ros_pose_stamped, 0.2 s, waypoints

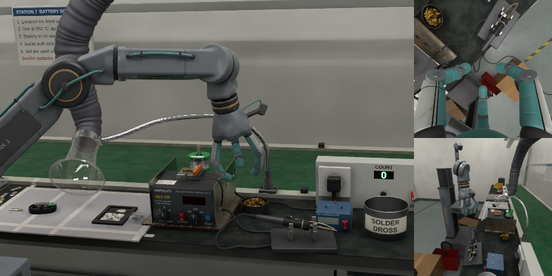R 296 -607 197, 15 -14 -98, -96 -27 -11, 53, tips 0 -34 147, 29 18 147, -30 17 147. Camera -1143 -949 706, 92 27 -28, 26 -96 -5
pose: {position: {x: 0.2963, y: -0.6065, z: 0.1974}, orientation: {x: 0.791, y: -0.603, z: 0.103, w: 0.008}}
gripper: {position: 0.0526}
thumb: {thumb_x: 0.0000, thumb_y: -0.0342, thumb_z: 0.1468}
index: {index_x: 0.0294, index_y: 0.0176, index_z: 0.1467}
middle: {middle_x: -0.0298, middle_y: 0.0171, middle_z: 0.1466}

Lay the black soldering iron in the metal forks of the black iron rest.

finished: true
